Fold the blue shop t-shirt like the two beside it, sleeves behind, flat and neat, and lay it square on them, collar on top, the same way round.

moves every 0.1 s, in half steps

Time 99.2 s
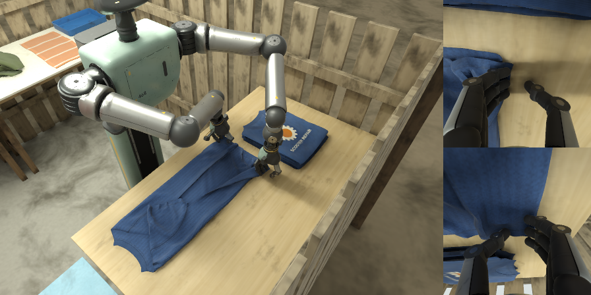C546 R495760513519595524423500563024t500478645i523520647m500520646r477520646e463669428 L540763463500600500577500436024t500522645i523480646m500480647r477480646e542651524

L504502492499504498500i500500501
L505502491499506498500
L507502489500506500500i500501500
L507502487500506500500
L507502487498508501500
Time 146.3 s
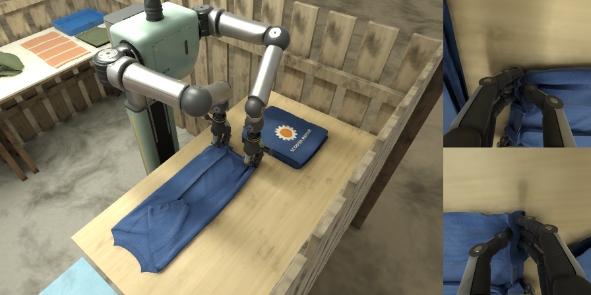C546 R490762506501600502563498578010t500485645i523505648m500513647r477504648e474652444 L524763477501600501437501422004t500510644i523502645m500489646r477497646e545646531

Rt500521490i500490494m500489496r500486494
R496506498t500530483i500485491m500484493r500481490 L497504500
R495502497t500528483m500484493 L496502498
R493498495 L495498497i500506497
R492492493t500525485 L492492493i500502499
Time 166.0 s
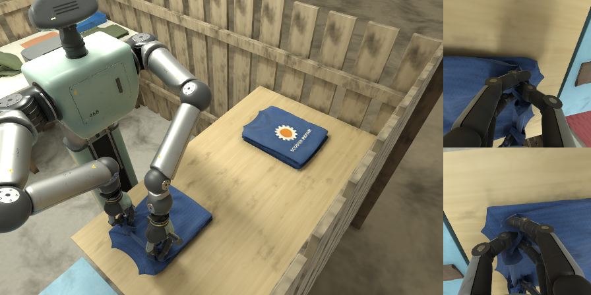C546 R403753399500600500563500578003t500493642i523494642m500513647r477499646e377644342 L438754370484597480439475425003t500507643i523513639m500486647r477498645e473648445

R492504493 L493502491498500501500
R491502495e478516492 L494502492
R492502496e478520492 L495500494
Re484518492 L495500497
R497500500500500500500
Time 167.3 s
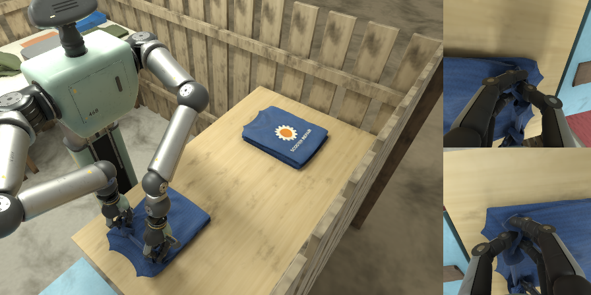C546 R401754397500600500563500578005t500492642i523501643m500515647r477503646e372648340 L436754368484597480439474425005t500508642i523503643m500485647r477494646e471648444

Rt500473503i500532503m500517500r500523501 Lt500527503i500465504m500482500r500474501
Ri500521501r500521500 Lt500522502i500476501m500485500
Rt500490501m500506500r500512500 Lt500511501i500490500m500494500r500489500
Ri500503500 Lt500503500i500497500m500499500r500497500
Rt500499500
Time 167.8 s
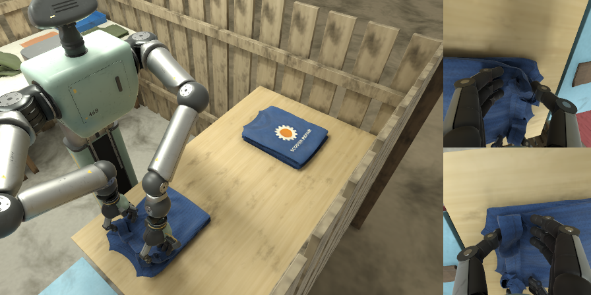C546 R401754397500600500563500578046t500467645i523531646m500531647r477531647e372648340 L436754368484597480439474425047t500533645i523468647m500468647r477469647e471648444

Li500501500
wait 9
R498496501 L500496503
R498492501 L498492501
R498486501 L500484500
R498482501 L497480500
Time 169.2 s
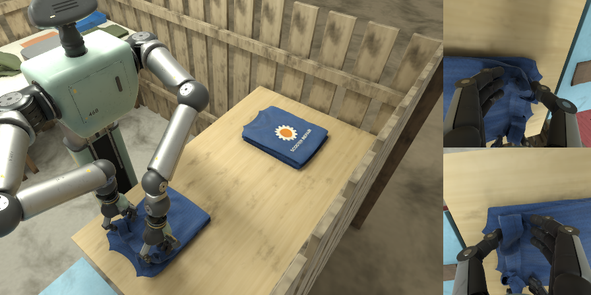C546 R401752397500600500563500578047t500467645i523531646m500531647r477531647e371647340 L436753367484597480439474425046t500533645i523469647m500469647r477469647e472647444

R500478500 L498476501
R499476498 L498476501
R497476500 L498478501
R498478501 L497480500
R498484501 L497484500
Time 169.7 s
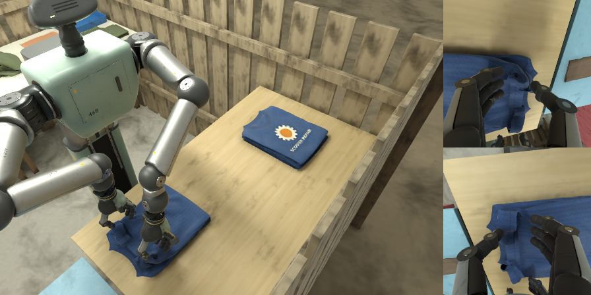C546 R401746397500600500563500578047t500467645i523531646m500531647r477531647e369642339 L436747367484597480439474425046t500533645i523469647m500469647r477469647e472643444

R498490501 L498488501
hold
hold
hold
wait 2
R500500503 L501500504
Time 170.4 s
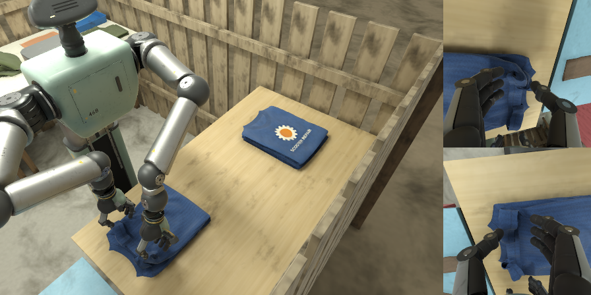C546 R401745397500600500563500578047t500467645i523531646m500531647r477531647e369641339 L435745367484597480439474425046t500533645i523469647m500469647r477469647e472642444

hold
hold
hold
B500502500
B498511500
B494526500
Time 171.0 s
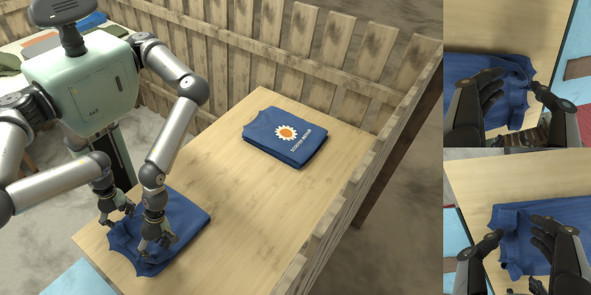C546 R401745397500600500563500578047t500467645i523531646m500531647r477531647e370641341 L436745368484597480439475425046t500533645i523469647m500469647r477469647e473642446

R503498508 L503498508 B491539500
B490545500
B491541500
B493529500
B497512499
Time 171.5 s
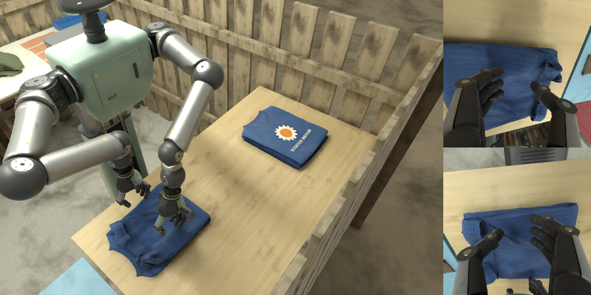C546 R412744418500600500563501578047t500467645i523531646m500531647r477531647e380641360 L447745388483596480439474425046t500533645i523469647m500469647r477469647e483642465

hold
hold
hold
hold
hold
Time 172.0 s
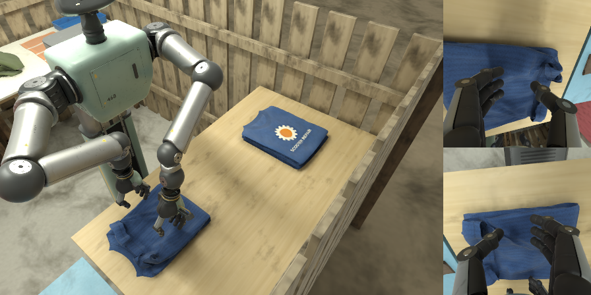C546 R411745417500600500563500577047t500467645i523531646m500531647r477531647e379641360 L446745387484597480439474425046t500533645i523469647m500469647r477469647e482642465

hold
hold
hold
hold
R501500504t500498500i500502500m500501500r500502500 L501500504t500501500i500498500m500499500r500498500
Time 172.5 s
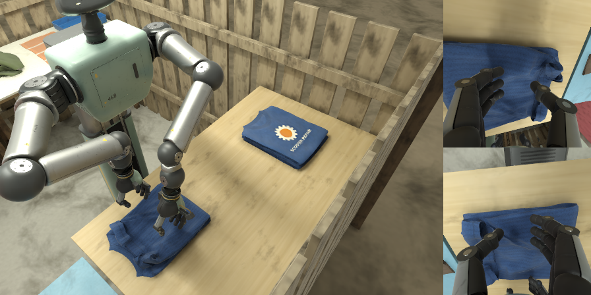C546 R411745417500600500563500577047t500467645i523531646m500531647r477531647e379641360 L446745388484597480439474425046t500533645i523469647m500469647r477469647e482642465

R503500508m500502500 L504500505t500502500m500498500
R507502509i500502500 L509500508502500499500r500498500
R510502513m500501500 L513500513503500498500
R512502516 L515502516505500496500
R515502519 L518502516505500496500
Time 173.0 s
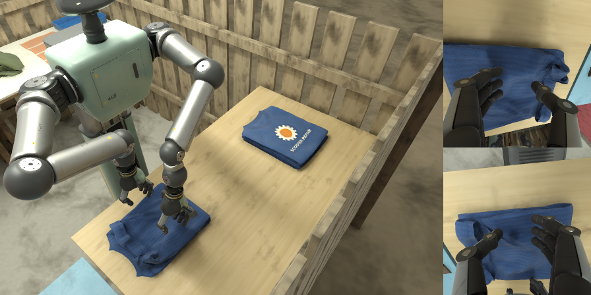C546 R414745420500600500563500577050t500466645i523532646m500533647r477533647e384642361 L449746390486597483438478425049t500534645i523467647m500467647r477468647e483642466

R517502522 L522502518505500496500
R520502525 L523502520503500495500
R521504527 L524502522503500495500
R522504528 L527504525506500495500
R524504527 L528504526508500494500
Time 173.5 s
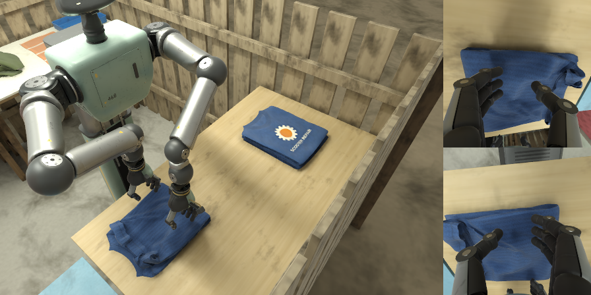C546 R420746427500600500563500577050t500466645i523533646m500533647r477533647e394643365 L456746396490599488437484424050t500534645i523467647m500467647r477467647e485640467

R524504527 L528504523506500495500
R523504530 L528502523506500495500
R523504530e541502524 L530502525506500495500
R524502527e540500525 L528502526506500495500
R524502527e536502523 L527504525506500495500
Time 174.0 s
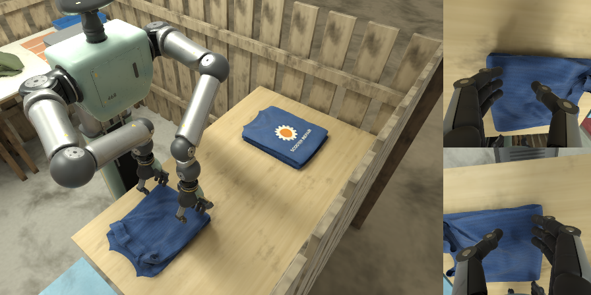C546 R426747434500600500563500577050t500466645i523533646m500533647r477533647e405644371 L464747402494600493437491423050t500534645i523467647m500467647r477467647e487638469

R523504526 L524504522506500495500
R520504522 L525502519506500495500
R517502522 L522502518505500493500
R516502520 L519502518503500495500
R514502517 L515502516503500498500
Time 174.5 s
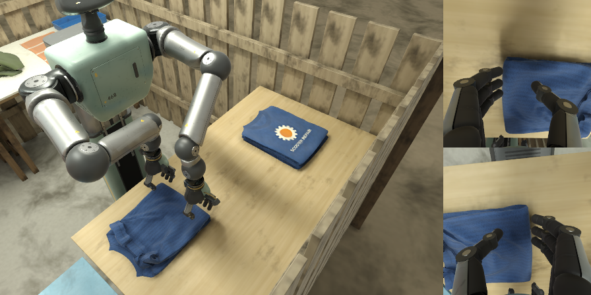C546 R432747440500600500563500577050t500466645i523533646m500533647r477533647e412645376 L471748407499600498437498423050t500534645i523467647m500467647r477467647e488637470

R508502514 L513502513503500498500
R506502511 L509500508
R505502506 L504500505502500499500
L502500503
hold
hold
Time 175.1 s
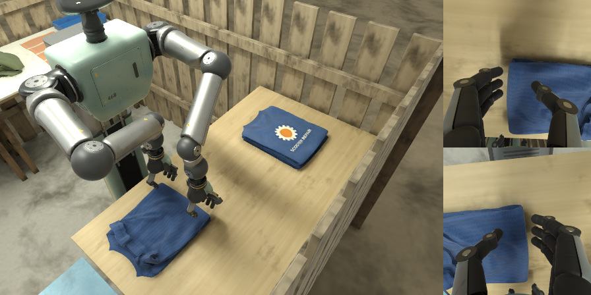C546 R433748441500600500563500577050t500466645i523533646m500533647r477533647e414646378 L473748409500600500437500423050t500534645i523467647m500467647r477467647e489637470

hold
R498502501 L498502501
R498504501 L500504503
R500508503498500501500 L500510503
R500512503 L500512503
R501516502 L501516504498500501500
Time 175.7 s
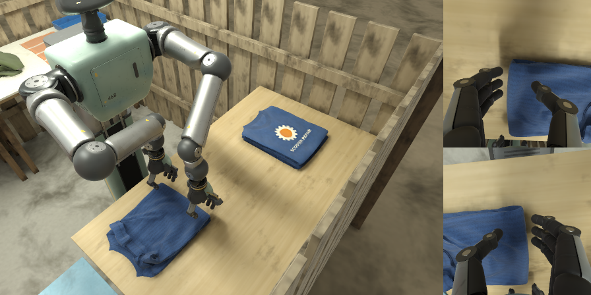C546 R433750441499600500563501577050t500466645i523533646m500533647r477533647e415647379 L473750409500600500437500423050t500534645i523467647m500467647r477467647e489638470

R501520502497500500500 L501518504
R501520504 L501520504498500501500
R502520503498500501500 L502520503
R502522503 L502522503497500502500
R501522502498500501500 L501522504
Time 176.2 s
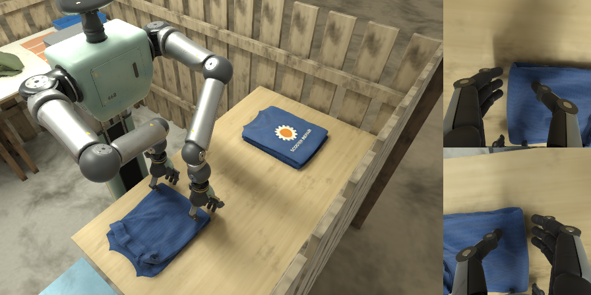C546 R434756442498600498563503577050t500466645i523533646m500533647r477533647e416651381 L474756409498600498437497423050t500534645i523467647m500467647r477467647e490642471

R501522502 L502520506
R502520503498500501500 L501518504497500500500
R500516503 L501516504
R500514503 L501514504498500501500
R500510503e507500509 L501510502
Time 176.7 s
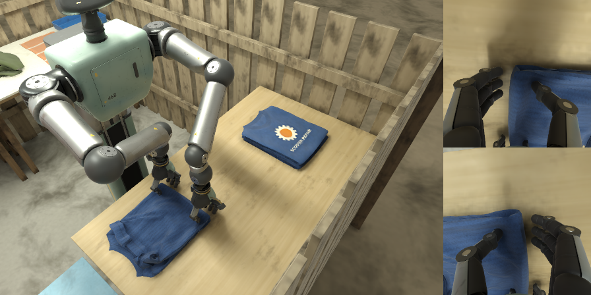C546 R435760442497600497563504577050t500465645i523533646m500533647r477533647e417655382 L474761410497600497437496423050t500534645i523467647m500467647r477467647e491645472

R500506503498500501500e509498508 L500506500
L498502501
hold
hold
hold
R499502498t500502500i500499500m500498500r500498500 L497500500t500498500i500502500m500502500r500502500
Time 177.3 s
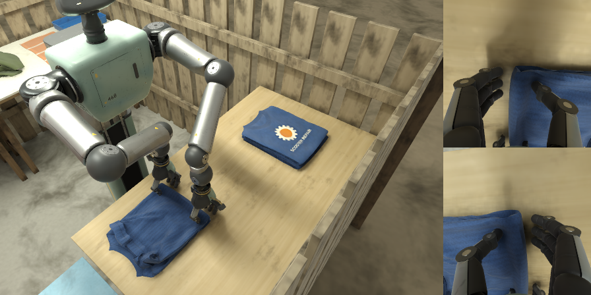C546 R435761442497600497563505577050t500465645i523533646m500533647r477533647e419655383 L474761410497600496437496423050t500534645i523467647m500467647r477467647e491646472

R495502497t500505500i500495500m500495500r500495500 L496500498t500495500i500505500m500505500r500505500
R493500495t500509500i500492500m500491500r500492500 L495502497t500491500i500509500m500509500r500509500
R495500497t500511500i500489500m500489500r500490500 L495502497t500489500i500511500m500511500r500511500
R495502497t500512500i500488500m500488500r500489500 L495500497t500488500i500511500m500511500r500512500
R496502498t500506498i500497499m500497499r500497499 L495500497t500493498i500503499m500503499r500503499
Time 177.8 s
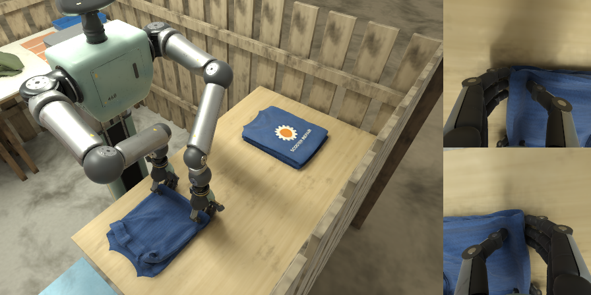C546 R433761441497600496563505577026t500476645i523520647m500520647r477521647e417655382 L473761409497600496437495423026t500524645i523480647m500479647r477480647e490646471

R496500498t500519493i500491497m500491497r500490497 L495502497t500481493i500509497m500509497r500509497
R495500497t500529487i500486495m500485495r500485495 L495502497t500471487i500515495m500515495r500515495
R495502497t500528486i500485495m500484494r500484495 L496502498t500472486i500516495m500516495r500516495
R495502497t500519491i500488497m500487496r500488497 L496500498t500480490i500512496m500513496r500512496
R495502497t500512495i500493499m500488497r500493499 L495500497t500487494i500508498m500511497r500508498
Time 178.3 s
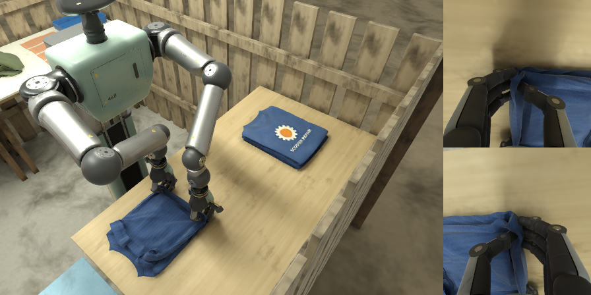C546 R433761439497600497563505577003t500494639i523510643m500514645r477509643e416654381 L472761408497600497437496423005t500508640i523490644m500485645r477490644e489647470

R495502497t500508498i500496500m500490498r500496500 L495502497t500492497i500504499m500509498r500505499
Rt500504499i500498500m500492498r500498500 L496502498t500496499i500502500m500506499r500502500
R497502500t500501500i500499500m500494498r500499500 Lt500499500i500500501m500504499r500501500
Rt500499502i500500501m500495499r500500501 Lt500501502i500500501m500503500r500500501
Rt500497502i500501501m500496499r500501501 Lt500502502i500499501m500502500r500499501
Rt500497502m500497500r500501501 Lt500503502
Rt500497502
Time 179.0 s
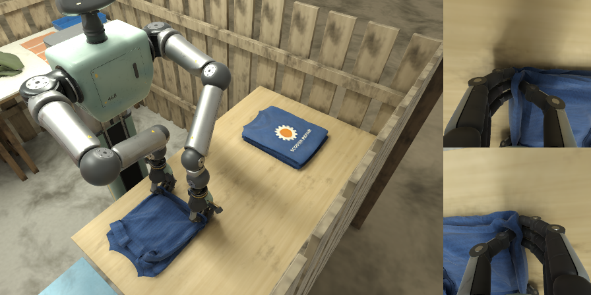C546 R432761439497600497563505577007t500489643i523511646m500513647r477512646e416654380 L472761407497600497437496423009t500512643i523487646m500486646r477487646e488647470

Ri500501501 Lt500502501m500502500
Rt500498501 Lt500502501
Rt500498501 Lt500502501m500501500
hold
Rm500499500 Lt500502501
Li500499500
Rt500498501
Lr500500501
hold
hold
hold
Lr500500499
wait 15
Li500501500r500501500
Rt500507497i500495498m500494498r500496499 Lt500493498i500505499m500505499r500505499
R497500500t500517492i500490496m500489496r500490497 L499502498t500483492i500510496m500511496r500511496
